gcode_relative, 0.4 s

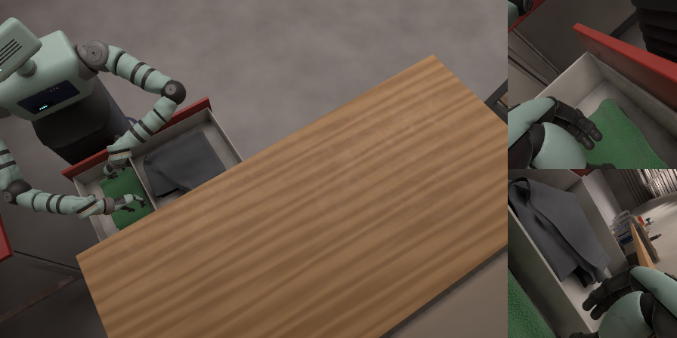R 587 69 105, 21 18 -96, -5 98 17, 26, tips 13 20 104, 17 59 105, 3 58 105. L 408 65 105, -14 18 -97, 2 98 18, 26, tips 13 -20 104, 18 -59 105, 3 -59 105. Base. Camera 1199 290 1424, -36 18 -92, 51 86 -3

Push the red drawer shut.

T1 G91 G1 X-1.9 Y-5.8 Z25.3 A0.2 B2.1 C-1.9 S26.0
T2 G91 G1 X4.0 Y-5.0 Z21.9 A-1.8 B-0.8 C0.4 S26.0
